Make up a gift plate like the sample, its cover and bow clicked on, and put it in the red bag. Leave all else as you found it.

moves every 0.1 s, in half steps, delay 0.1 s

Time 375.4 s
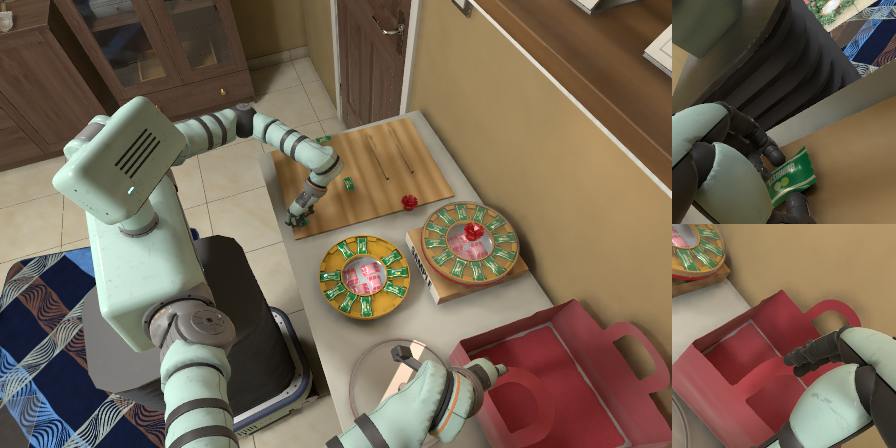C557 R546678283500600500590500543081t513490603i518589604m503590605e462636235 L464741405498600498573503569015t514481590i514444591m505463561e425696461

L523450461500484498500m500500497
L542456431500478500500t500497499
L556462410502472500500i501505499m500500497
L563464398502468498500
L563466398500468498500
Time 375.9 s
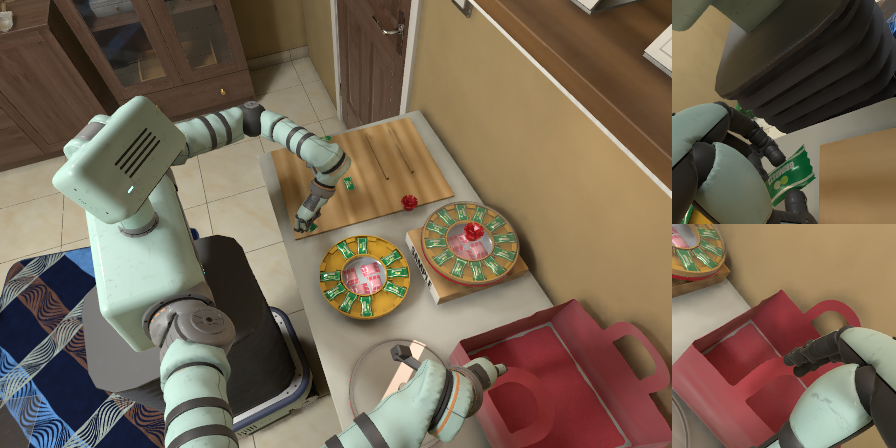C557 R546678283500600500590500543081t513490603i518589604m503590605e462636235 L473729392498600499560501580013t514479590i514443592m505463557e435690455

L560474406500470498500m500499498e552498431
L546498427500474496500
L531520447500478496500
L515516474
L502504494498496498500
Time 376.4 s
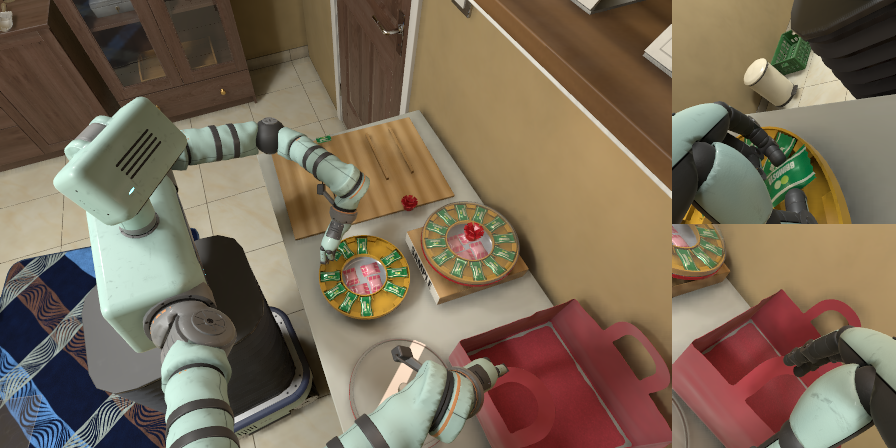C557 R546678283500600500590500543081t513490603i518589604m503590605e462636235 L488727369499600501537500593013t514479590i515443592m505462554e447690439

hold
hold
L498508502500494500500
L498516502502490500500
L498518502502492498500
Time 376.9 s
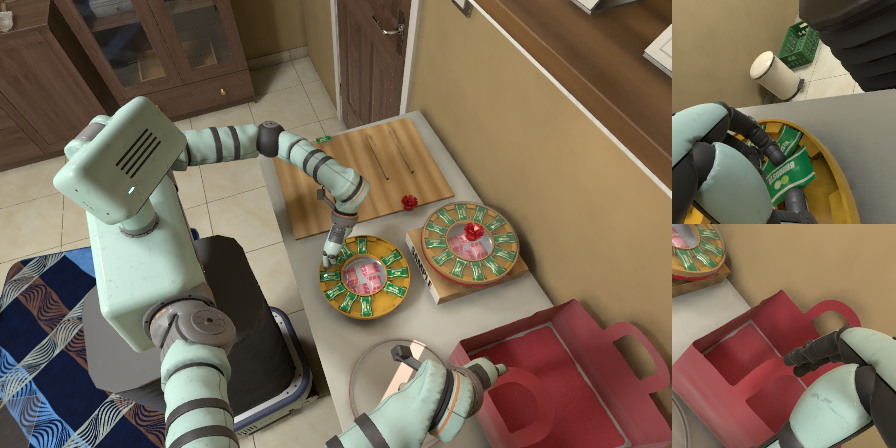C557 R546678283500600500590500543081t513490603i518589604m503590605e461636235 L488729368500600500533500594013t514479590i515443592m505462554e446692438

L498514502t500499500i501504499
L498508500i500501500
Lt500501500i500499500
Lt500501500
Lt500503500i500498500
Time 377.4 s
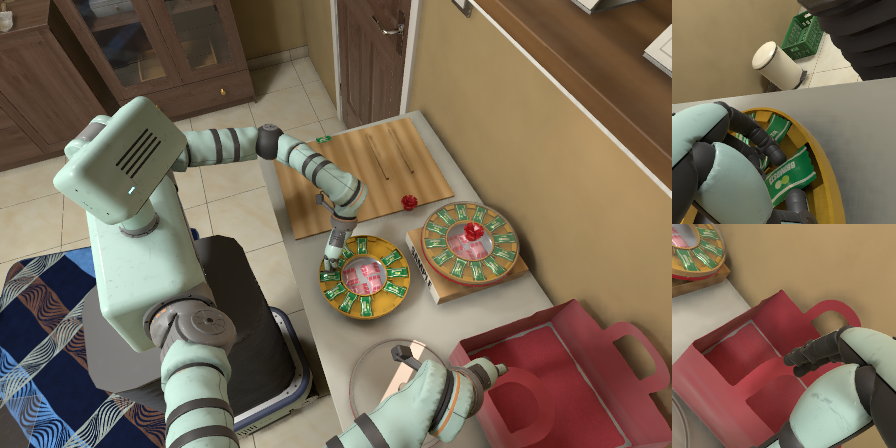C557 R546678283500600500590500543081t513490603i518589604m503590605e461636235 L489732368500600501530499595014t514479591i514442593m505462554e446694438

hold
L496494508i500498500
L493482534500496500500t499504499i499495499m500501503
L490474564498492500500t499503500m500501505
L486482594498490500500i499497499m500500505
